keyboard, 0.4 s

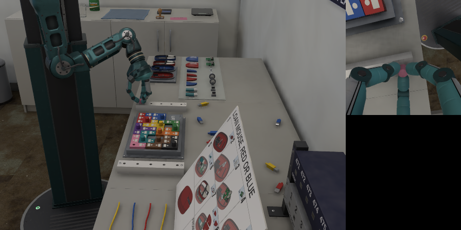R -124 641 1334, 0 100 0, -70 0 71, 10, tips 0 -14 152, 11 7 152, -11 6 153. Base. Camera 687, 0 47 88, 100 0 0

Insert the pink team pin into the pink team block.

> d1 r33 s7 e1 x10 middle -1 0 1
